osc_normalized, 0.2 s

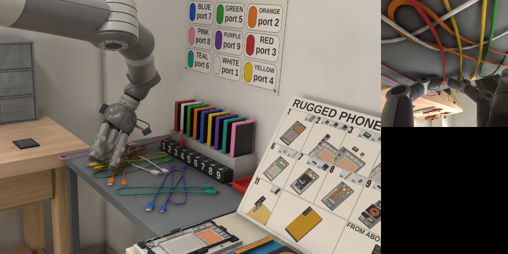R 582 71 9, -48 22 -85, -65 -73 18, 11, tips 0 -18 157, 30 125 157, 0 16 160, -30 124 157. Base. Camera -263 -810 473, 80 53 -29, 56 -83 4

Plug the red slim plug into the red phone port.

[0.005, 0.003, -0.001, 0.000, 0.000, 0.000, 0.98, 0.000, 0.015, 0.001, 0.000, 0.000, 0.000, 0.000, -0.016, 0.000, 0.000, 0.000, 0.000, 0.000, 0.000, 0.000]
